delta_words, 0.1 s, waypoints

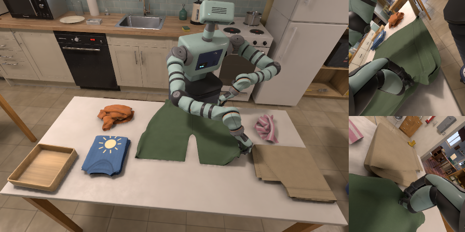R 350 729 518, 2 100 -1, 75 -2 -66, 0, tips 15 35 103, 17 48 105, 4 47 105. L 316 744 861, 2 100 0, 95 -2 33, 0, tips 12 -43 100, 18 -39 103, 4 -47 105. Base. Camera 1610, 2 70 72, 100 -2 0

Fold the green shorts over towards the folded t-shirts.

R left 20 up 20 tipnear 3 ccw 5 tipright 5t502527485i499478489m499489494 L left 10 up 15 tipaway 1 cw 2 tipright 5t505480487i499513492m500512494 B500500500
